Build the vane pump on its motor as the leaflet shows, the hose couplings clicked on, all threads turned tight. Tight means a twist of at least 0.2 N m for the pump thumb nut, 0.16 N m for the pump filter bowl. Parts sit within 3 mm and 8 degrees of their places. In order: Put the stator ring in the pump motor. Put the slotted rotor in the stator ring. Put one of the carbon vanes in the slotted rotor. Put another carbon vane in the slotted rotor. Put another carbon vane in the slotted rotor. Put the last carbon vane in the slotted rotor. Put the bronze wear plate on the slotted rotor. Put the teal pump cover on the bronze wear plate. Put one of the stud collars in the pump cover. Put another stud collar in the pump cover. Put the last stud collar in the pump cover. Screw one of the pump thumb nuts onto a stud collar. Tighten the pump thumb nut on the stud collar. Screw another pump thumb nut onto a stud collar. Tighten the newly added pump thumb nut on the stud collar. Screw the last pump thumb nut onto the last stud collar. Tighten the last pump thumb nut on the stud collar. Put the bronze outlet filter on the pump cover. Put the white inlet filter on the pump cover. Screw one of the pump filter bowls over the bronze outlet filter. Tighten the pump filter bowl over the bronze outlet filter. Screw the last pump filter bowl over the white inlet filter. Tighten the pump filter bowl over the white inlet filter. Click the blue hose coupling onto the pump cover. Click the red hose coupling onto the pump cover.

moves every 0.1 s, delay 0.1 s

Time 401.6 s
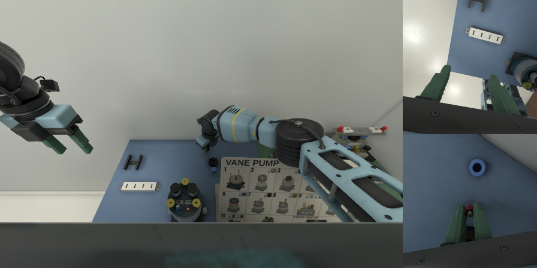C546 R504647365493599508572500569013e558568308 L416577309499600500600501499060e358535259 E500546

R486460479499487500500e513471505
R483462472499485500500e513474504
R481466468500485500500e511477502
R482468464500485500500e509479501
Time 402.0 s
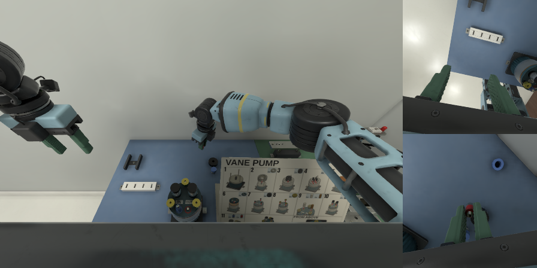C546 R497628353492599506555500583013e565553310 L416577309499600500600501499060e358535259 E500546

R483469462499485500500e506480500
R485472460499485500500e505482500
R485473459499485500500e504482500
R487475457499485500500e503483500
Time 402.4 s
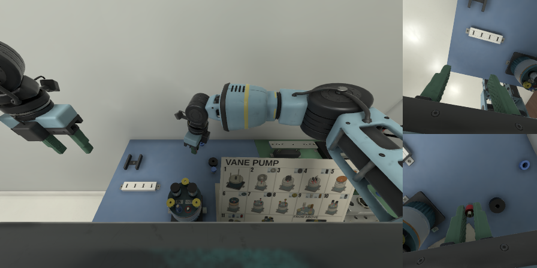C546 R490615336491599504535500594013e567545311 L416577309499600500600501499060e358535259 E500546

R489476456500486500500e502484499
R491477455500486500500e501485499
R493478454499485500500e500486499
R496482452499485500500e500488499
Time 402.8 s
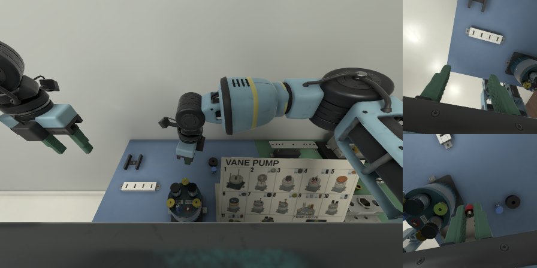C546 R486606319490600502516499599013e568539310 L416577309499600500600501499060e358535259 E500546

R497482452500485500500e499488498
R500487451499485500500e498490499
R503494451499485500500
R505511458499486500500
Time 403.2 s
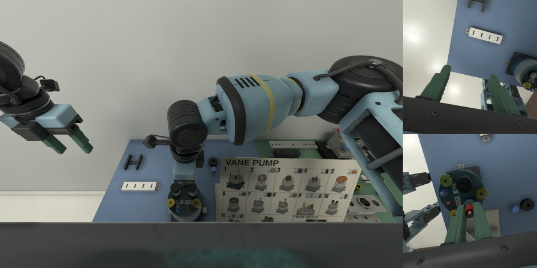C546 R486600294490599499490500599013e567534310 L416577309499600500600501499060e358535259 E500546

R505525469500487500500
R503534483
R501533494500498500500
R500521500
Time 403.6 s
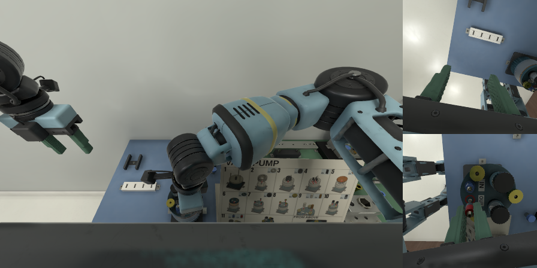C546 R487613286490600498478500598013e564541310 L416577309499600500600501499060e358535259 E500546

hold
hold
hold
R500500500
R500501500
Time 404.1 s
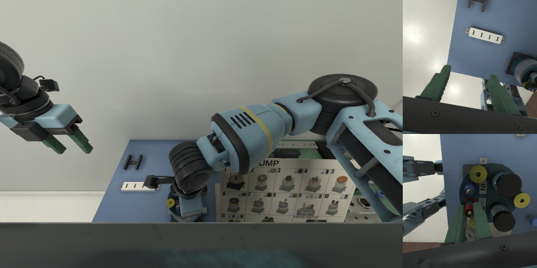C546 R487614286490600498478500598013e564542311 L416577309499600500600501499060e358535259 E500546

R500502499
R500503499
R500505499
R500506500
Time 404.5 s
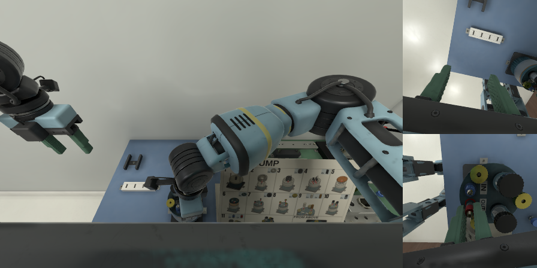C546 R487616286490600498478500598013e564543311 L416577309499600500600501499060e358535259 E500546

R500505500
R500503500
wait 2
R500505500
R500507500
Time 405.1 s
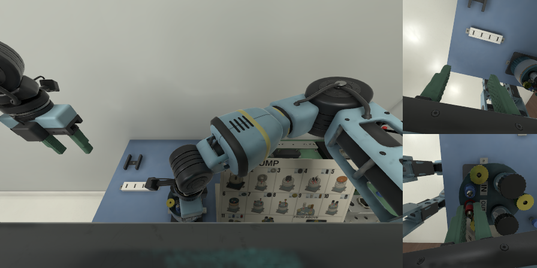C546 R487617286490600498478500598013e564544311 L416577309499600500600501499060e358535259 E500546

R500509500
R500511500
R500513500e497504500
R500514500
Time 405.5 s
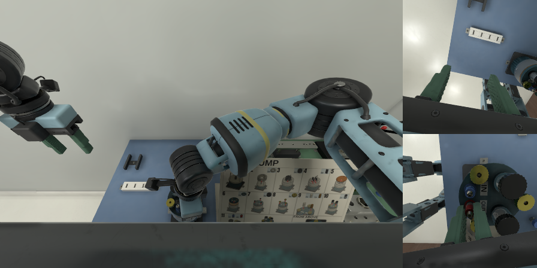C546 R487617286490599498478500598013e563544311 L416577309499600500600501499060e358535260 E500546

hold
hold
hold
hold
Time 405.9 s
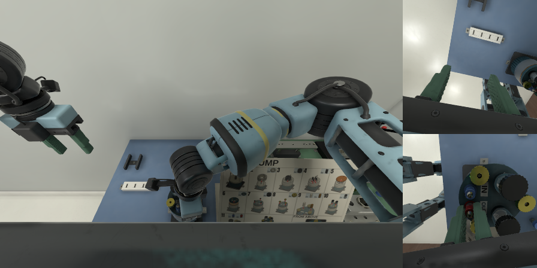C546 R487618286490599498478500598013e563544311 L416577309499600500600501499060e358535260 E500546

R501506500
R501501500500500499510
R501500500500500499508
R500499500
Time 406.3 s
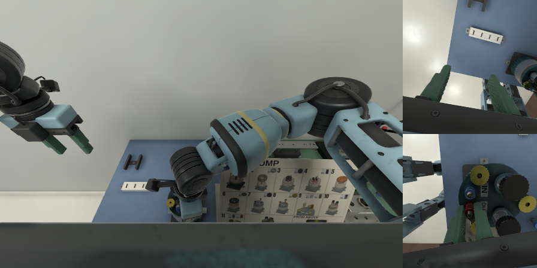C546 R487618285491600498478500598022e563544310 L416577309499600500600501499060e358535259 E500546

hold
R500499500
R500495500
R500491500
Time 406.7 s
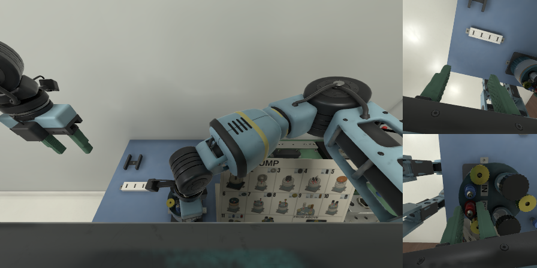C546 R487618286491600498478500598021e563543311 L416577309499600500600501499060e358535259 E500546

R500490500
R500490500
hold
R500498500
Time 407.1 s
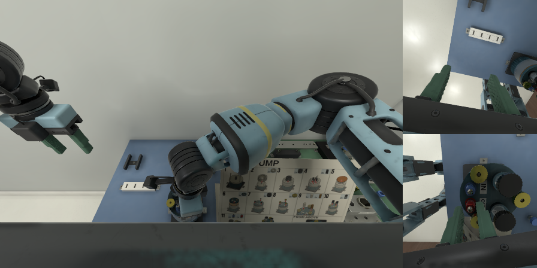C546 R487614286491600498478500598021e564541311 L416577309499600500600501499060e358535259 E500546

hold
R500500500500500500479
hold
hold
hold
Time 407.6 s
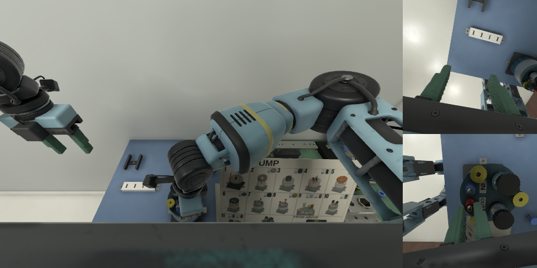C546 R487613286491600498478500598000e564541311 L416577309499600500600501499060e358535259 E500546

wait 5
R500501500
hold
R500502500
hold
hold
R500504500
R500507500
R500509500
R500512500
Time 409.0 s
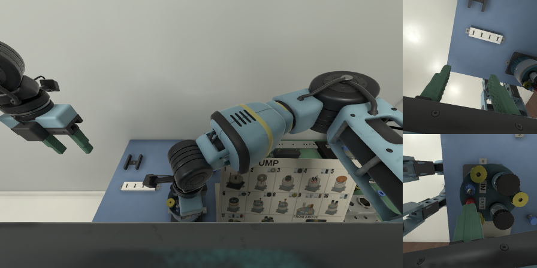C546 R487613286490600499478499598000e564541311 L416577309499600500600501499060e358535260 E500546

R500514500
R501517500
R501518500
R501520500
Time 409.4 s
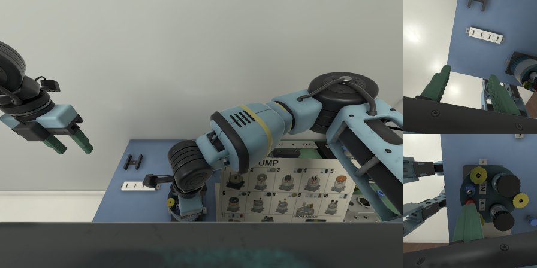C546 R487614286490599499478499598000e564542311 L416577309499600500600501499060e358535260 E500546

R501521500
hold
hold
hold
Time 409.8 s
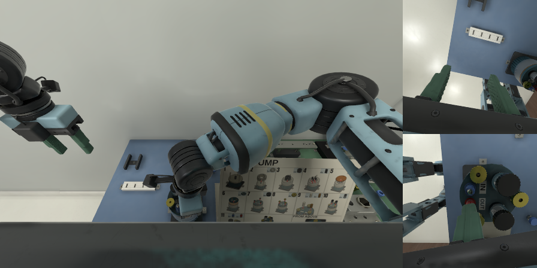C546 R487614286490599499478499598000e564542311 L416577309499600500600501499060e358535260 E500546

hold
hold
R500515500
R500510500
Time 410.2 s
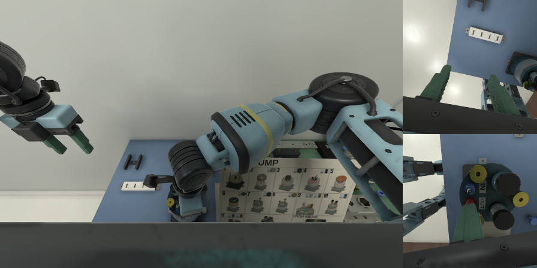C546 R487614286490600499478499598000e564542311 L416577309499600500600501499060e358535260 E500546

R499505500
R499501500
R499500500
hold
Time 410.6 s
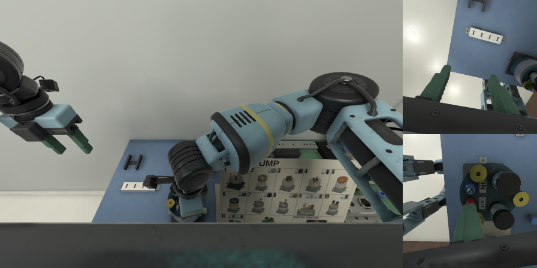C546 R487613286491600498478500598000e564541310 L416576309499600500600501499060e358535259 E500546

hold
hold
R500499500
hold
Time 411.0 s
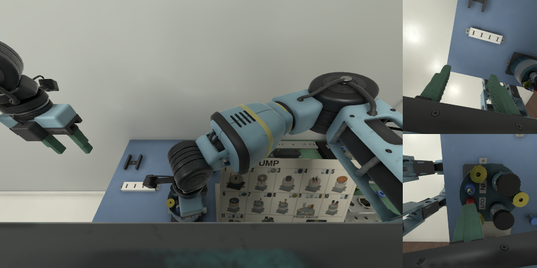C546 R487613286491600498478500598000e564541311 L416576309499600500600501499060e358535259 E500546

hold
R500500500
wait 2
R500501500499500500522
hold
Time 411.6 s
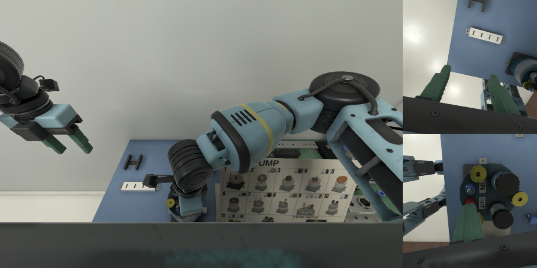C546 R487613286491600498478500598000e564541311 L416577309499600500600501499060e358535259 E500546

R500500499500500500500
hold
R499501500
R500506500
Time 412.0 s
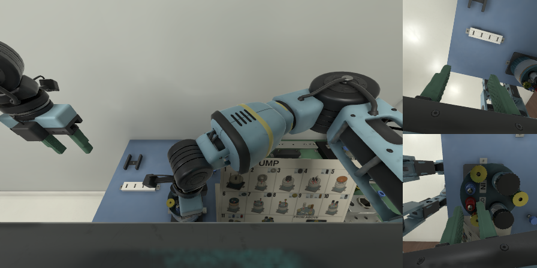C546 R487613286491600498478500598022e564541311 L416577309499600500600501499060e358535259 E500546

R500510500
R500510500
R500508500
R500505500
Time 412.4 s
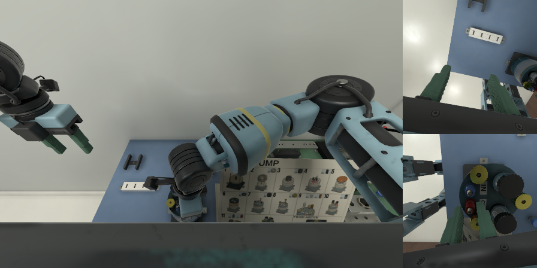C546 R487616286491600498478500598022e564544311 L416577309499600500600501499060e358535259 E500546

hold
hold
R500501500500500500478
hold
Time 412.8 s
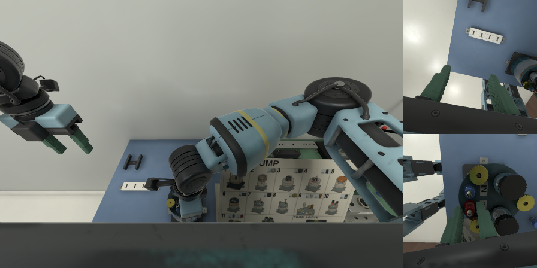C546 R487617286491600498478500598020e564544311 L416577309499600500600501499060e358535259 E500546

R500500500
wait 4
R500499500
hold
hold
R500499500500500500510
R500499500500500500509
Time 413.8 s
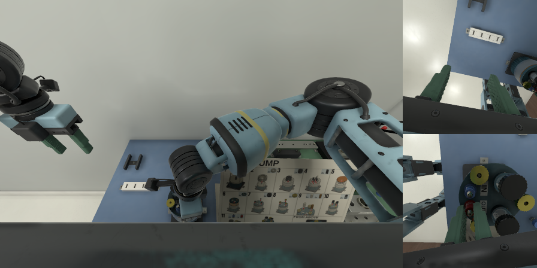C546 R487617286491600498478500598013e564544311 L416577309499600500600501499060e358535259 E500546

hold
hold
R500492500e501492500
R500478500e502483499
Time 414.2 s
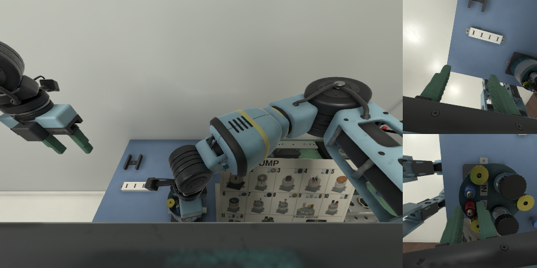C546 R487617286491600498478500598022e564543311 L416577309499600500600501499060e358535259 E500546

R503465502
R508458506
R515458512
R521461517
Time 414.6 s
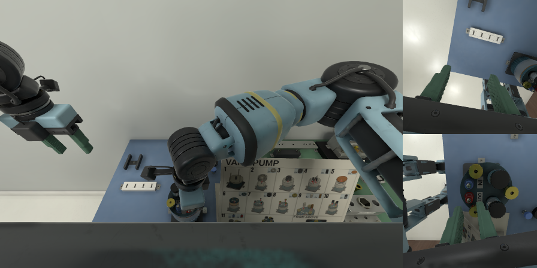C546 R490601288491600498478500598022e570533309 L416577309499600500600501499060e358535259 E500546

R523466519500500500538
R522472517
R515481512
R506492505
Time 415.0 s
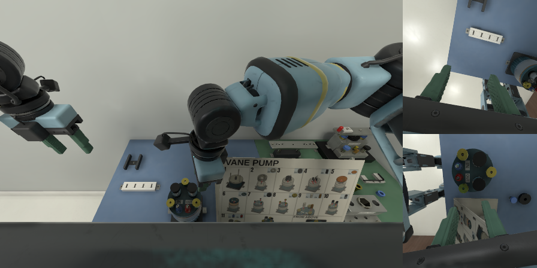C546 R498588294490600498478500598045e580528306 L416577309499600500600501499060e358535259 E500546

R501498501
R500500500
hold
hold
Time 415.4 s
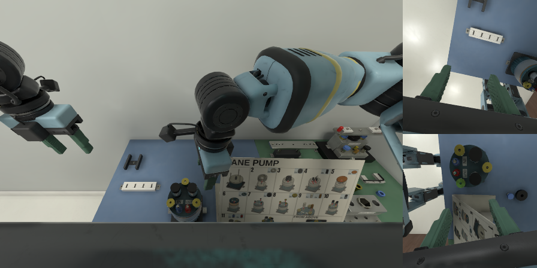C546 R500586296491600498478500598060e582527306 L416577309499600500600501499060e358535259 E500546

hold
hold
hold
hold
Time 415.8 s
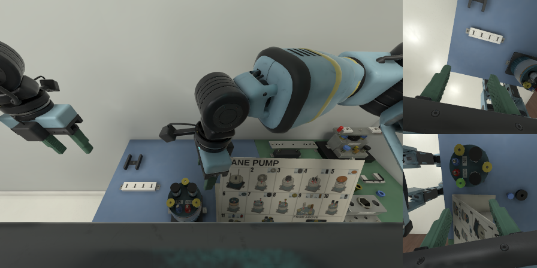C546 R500586296491600498478500598060e582527306 L416577309499600500600501499060e358535259 E500546

hold
hold
hold
hold
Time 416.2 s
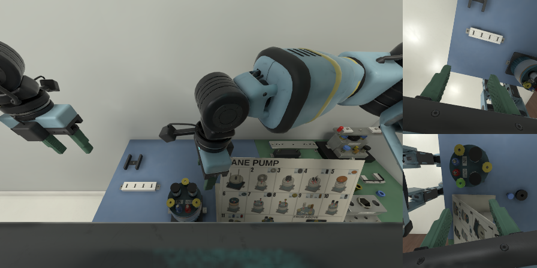C546 R500586296491600498478500598060e582527306 L416577309499600500600501499060e358535259 E500546

done
